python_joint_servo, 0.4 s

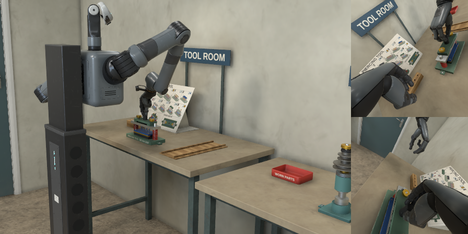R joints 118 38 -131 120 -1 -8 114, 400 92 955, 0 1 -100, 32 95 1, 15, tips 14 28 123, 25 59 125, 6 60 125, -14 42 56. L joints -26 47 36 141 75 -84 -11, 378 387 1016, 0 0 -100, -89 46 0, 18, tips 17 -29 124, 25 -64 125, 6 -64 125, -13 -40 67. Torso joints 685. Base. Camera -890 -1736 1393, 62 75 -20, 77 -64 1
right.servo_j([2.061, 0.670, -2.294, 2.101, -0.011, -0.135, 1.988])
right.gripper.move(0.015)
right.move_thumb(0.014, 0.028, 0.123)
right.move_index(0.025, 0.059, 0.125)
right.move_middle(0.006, 0.060, 0.125)
right.move_ring(-0.014, 0.042, 0.056)
left.servo_j([-0.461, 0.817, 0.623, 2.453, 1.308, -1.457, -0.198])
left.gripper.move(0.018)
left.move_thumb(0.017, -0.029, 0.124)
left.move_index(0.025, -0.064, 0.125)
left.move_middle(0.006, -0.064, 0.125)
left.move_ring(-0.013, -0.040, 0.067)
torso.move(0.685)
base.move(0.000, 0.000, 0.000)

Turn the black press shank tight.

right.servo_j([2.193, 0.539, -2.307, 2.252, 0.348, -0.556, 2.273])
right.gripper.move(0.000)
right.move_thumb(0.023, 0.066, 0.106)
right.move_index(0.023, 0.038, 0.116)
right.move_middle(0.006, 0.039, 0.114)
right.move_ring(-0.014, 0.043, 0.056)
left.servo_j([-0.462, 0.816, 0.621, 2.454, 1.306, -1.456, -0.199])
